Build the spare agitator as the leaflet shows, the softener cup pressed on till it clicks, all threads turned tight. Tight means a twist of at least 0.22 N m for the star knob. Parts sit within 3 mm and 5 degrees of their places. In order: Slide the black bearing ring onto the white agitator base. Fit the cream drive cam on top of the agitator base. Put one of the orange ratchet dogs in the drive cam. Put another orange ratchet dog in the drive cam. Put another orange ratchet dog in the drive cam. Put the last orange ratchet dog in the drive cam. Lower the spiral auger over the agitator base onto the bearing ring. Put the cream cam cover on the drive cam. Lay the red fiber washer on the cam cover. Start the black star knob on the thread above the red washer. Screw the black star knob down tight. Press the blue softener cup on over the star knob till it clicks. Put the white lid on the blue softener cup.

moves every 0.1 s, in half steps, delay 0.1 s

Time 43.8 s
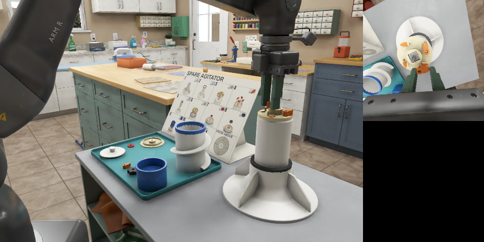C518 R551543412500600500533500406027e472452376

hold
R498498498
R498500498
R496504498
R496508498
R498508498
R498508500
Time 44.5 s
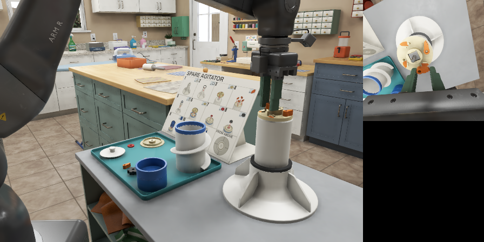C518 R551544412500600500533500406027e472452376

R498508500
R498508500
R498508498
R498510498
R498510498
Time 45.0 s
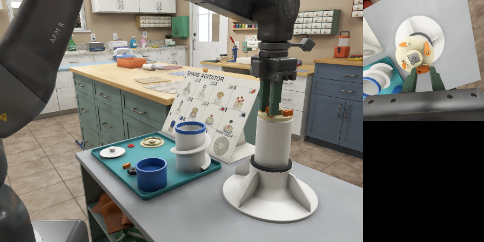C518 R551547412500600500533500406027e472453377

R498506498
hold
hold
R498500498500500500510
R498500498500500500509
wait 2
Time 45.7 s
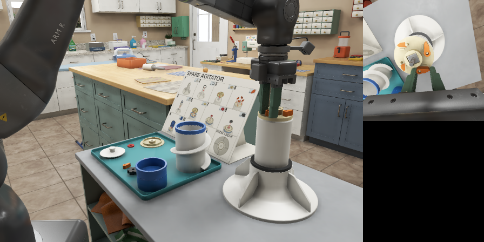C518 R551549412500600500533500406027e473453377

hold
hold
R498494500
R498478500
R492460503500502500500
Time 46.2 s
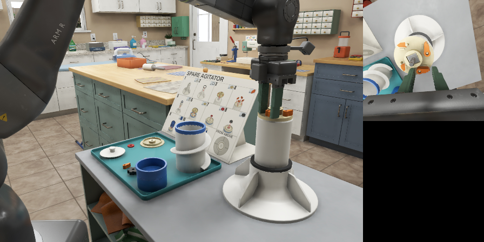C518 R551548412500600500533500406036e473453377

R463456515500512500500
R430464530500524500503
R401494543500534500500
R388526550500538500500
R384548552500540500500
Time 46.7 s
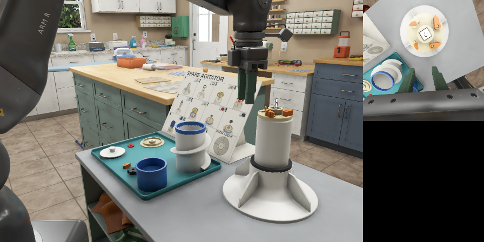C518 R532543421500600500511500401037e460446377

R386556552500540500500
R390560550500538502500
R392564547500538502500
R392566547502538500500
R392568547502538500500
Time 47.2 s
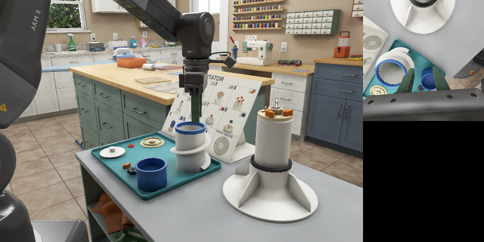C518 R506558433500600499479499402039e451445382

R394568547500538500500
R394570547500538500500
R394570547502536500500
R395570545502536502500
R397570545502536502500
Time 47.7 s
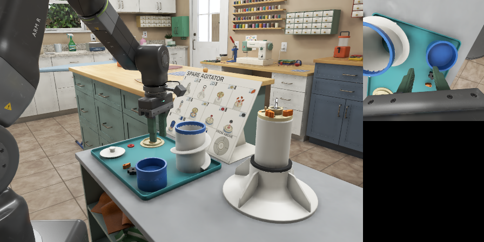C518 R478577446501600500447500415039e442449395

R399572545500536500500
R411568540500532500500
R427560532502526500500
R450546520502518502500
R471532511500510502500
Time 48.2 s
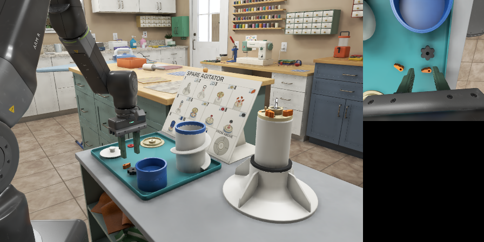C518 R454595457501600500426500433039e431459410

R488516505
R496504500502502500500
hold
R500498498500500500500
hold
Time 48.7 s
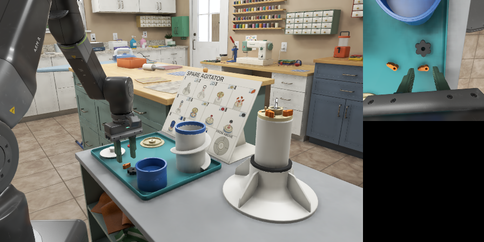C518 R452599458500600500423500436039e429462414

hold
R500514498
R502530498
R502534500
R500526500500500500485
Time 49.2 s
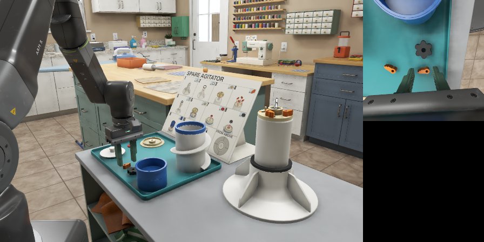C518 R452604458500600500423500436039e430465417

R498514498
R498504498
hold
hold
hold
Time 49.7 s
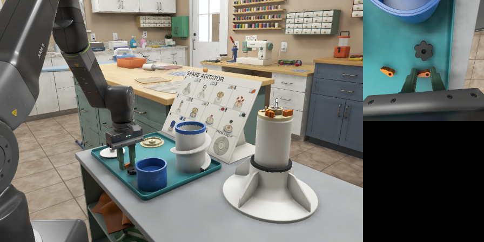C518 R452606458500600500423500436027e430466418

R500496498
R502480498502500500496
R506458497502498500500
R521434492500494500500
R539416487500488500500
R561406481500480500500
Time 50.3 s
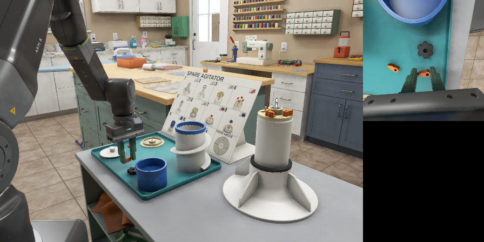C518 R455596457500600500425500433027e432458410

R578404475500476500500
R590406472498472500500
R594410472498470498500
R596416470500470498500
R598420469500470500500
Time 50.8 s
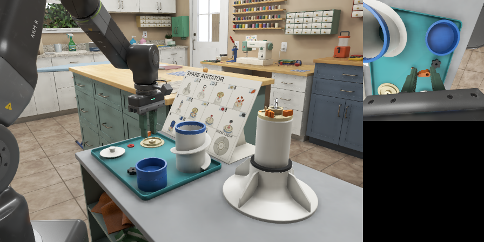C518 R475573452500600500441500419027e439450396

R600422467500468500500
R602424467500468498500
R604424467500468498500
R604426467500466500500
R606428467500466500500
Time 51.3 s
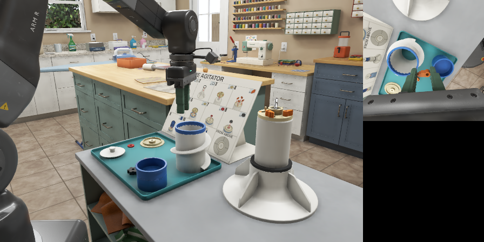C518 R505550443500600501470500405027e450446384

R606430467500466498500
R608434467498466498500
R610440466500464498500
R614448466500464500500
R615456464500464500500
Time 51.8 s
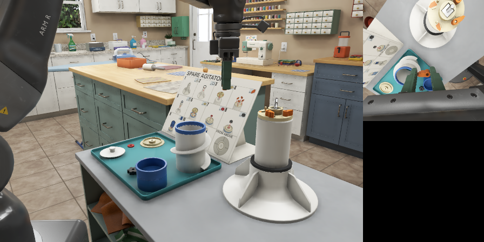C518 R531535435500600500499500400027e460449383

R617482462500462498500
R611510464500464498500
R582542473500472500500
R549564484500484500500
R521560492500492498500
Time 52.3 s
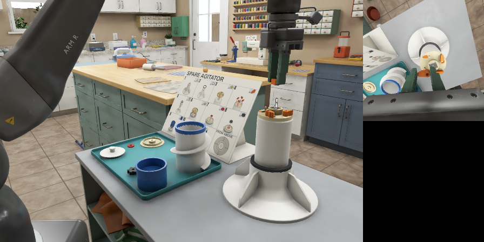C518 R562535426499600500531500405027e481463385

R506542497
R498520498
hold
hold
hold
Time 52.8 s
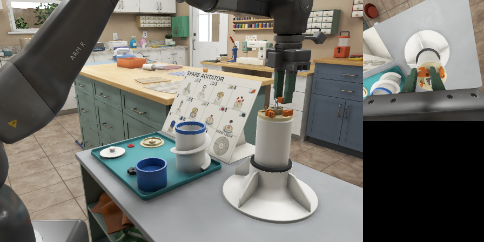C518 R564543426500600500533500406027e482465386

hold
hold
R496498498
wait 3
R498500498
R498504498500498500500
R498508498
R498508498
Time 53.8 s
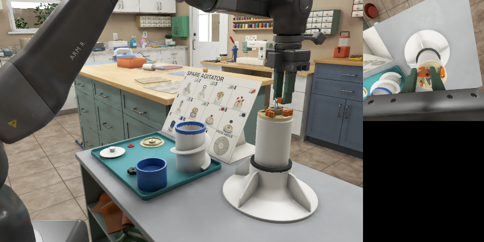C518 R563544426500600500534500406027e482465386

R498508498
R498508498
R498508498
R498508498
R498508498
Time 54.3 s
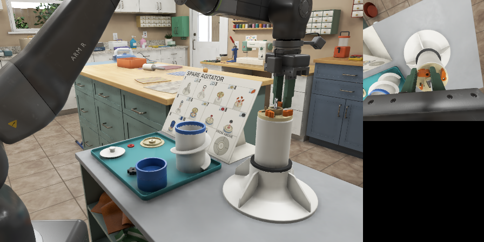C518 R563547426500600500534500406027e482465386

R498508498
hold
R498500498
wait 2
R498498498502500500510
R498498498502500500509
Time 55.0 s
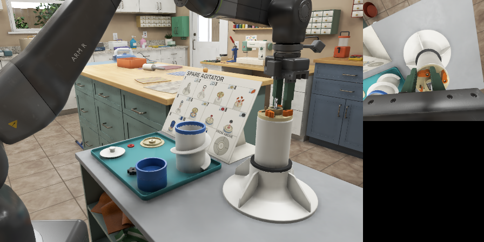C518 R563548426500600500534500406027e483466386

hold
hold
hold
hold
R498488498
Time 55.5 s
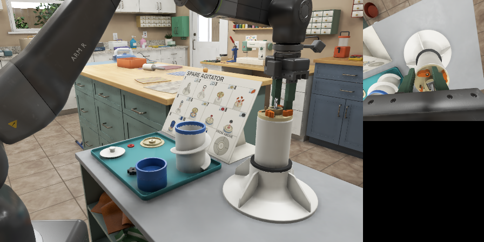C518 R563548426500600501534501406036e483465386

R496468498
R488444503500496498500
R471422511500490498500
R442422523500480500500
R407448538500466500500
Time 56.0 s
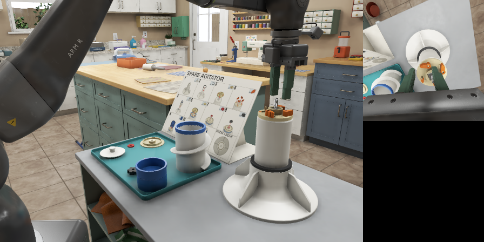C518 R559536427500600500539500408036e476459385

R384484550500458500503
R376510553500456500500
R380530550500456502500
R382540550500456502500
R384548550500458500500
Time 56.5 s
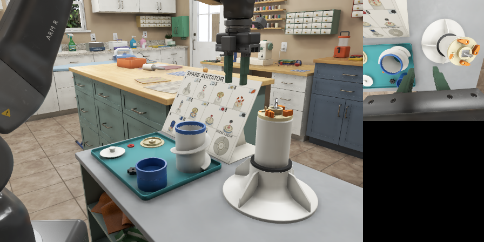C518 R529536441500600500571500429039e458450386

R384552548500460500500
R386558546500460500500
R390562546500460500500
R393566545500460502500
R395572545500462502500
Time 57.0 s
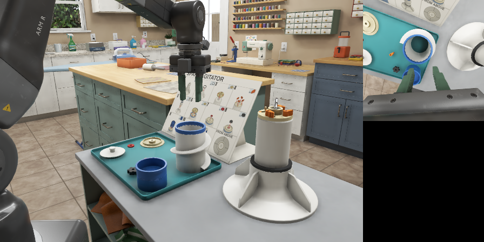C518 R502550453500600500590500457039e448449390

R401580543502464500500
R407588538502466500500
R417598533502470500500
R428608530500476502500
R444608521500480502500
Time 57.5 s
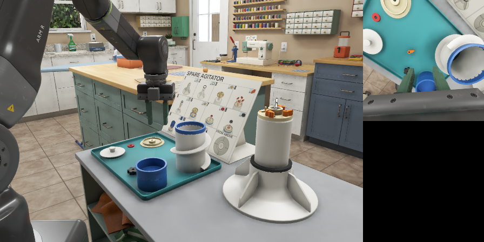C518 R477573464500600500599500489039e440455403

R463600513502486500500
R480580506502492500500
R492556503
R496532500
R498512498
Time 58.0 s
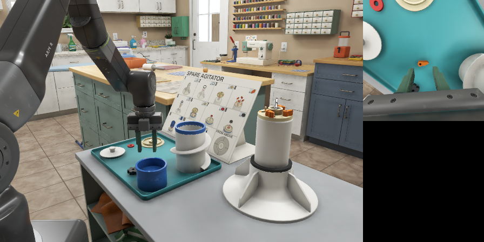C518 R468597468500600500600500500039e439467417

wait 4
R500498498
hold
hold
R500514498
R500530498
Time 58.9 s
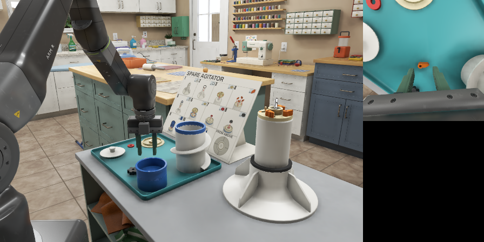C518 R468600468500600500600500500039e439468418

R500534498
R500526498500500500485
R500514498
hold
hold
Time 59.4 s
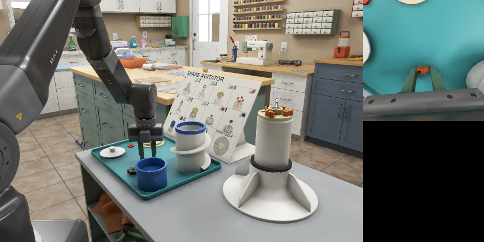C518 R468606468499600500600501500027e440472421

R500494498
R500478498
R500454496500502498496
R505424494500506498500
R513400491500514500500
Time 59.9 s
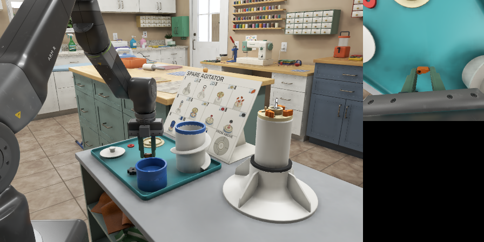C518 R468599467500600500600500499027e439469419

R529384485500528500500
R544378476500544500500
R561384467500562500500
R575396459500574500500
R582414455500582500500
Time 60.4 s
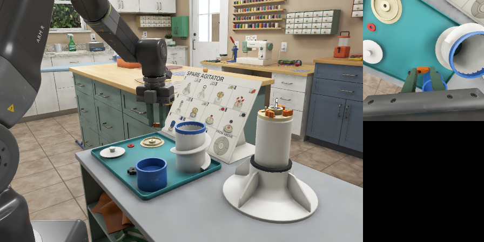C518 R480569462500600500592500460027e440454402

R586430452500586500500
R588444452500586500500
R588454452498586500500
R588462452498588500500
R588466452500588498500
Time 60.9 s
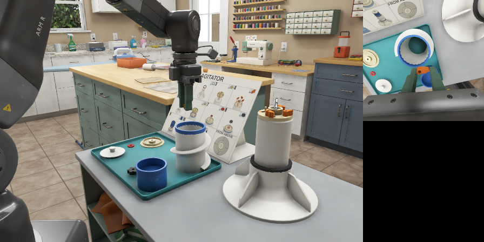C518 R504553449500600500536500407027e448449390

R586470452500588498500
R586472452500586500500
R588474452500586500500
R588474452500588498500
R586476452500588498500
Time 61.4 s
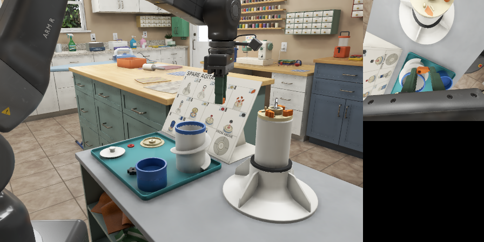C518 R528546437499600500457500410027e459450386

R584478455500586498500
R577486457500578500500
R565492464500566500500
R546500474500546500500
R527506484500528498500
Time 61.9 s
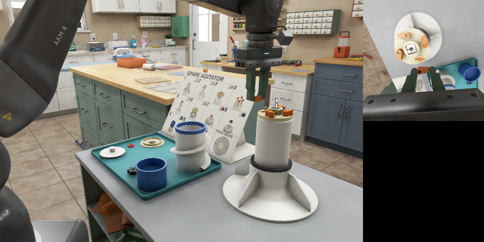C518 R548542426499600500409500459027e470455383

R509506491500514498500
R502500496
hold
hold
R498500498500500500500
R498502498500502500500
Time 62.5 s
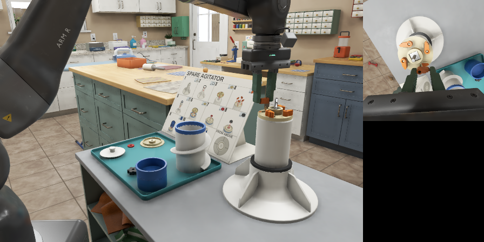C518 R551543425500600500406500467027e473456383

R498506498500504500500
R498508498
R498508498
R498508498
R498508498
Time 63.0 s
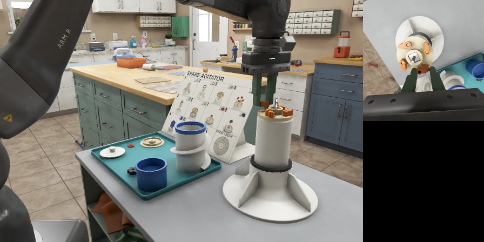C518 R551546425500600500405500469027e473457383

R498508498
R498508498
R498508498
R498508498
hold
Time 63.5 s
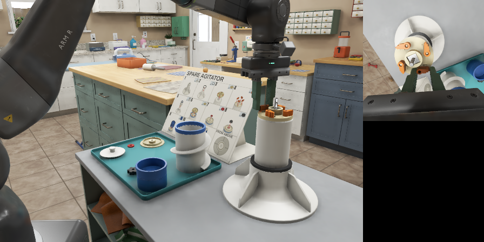C518 R551548425500600500405500469027e474457384

hold
hold
R498498498500500500510
R498498498500500500509
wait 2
R498490500
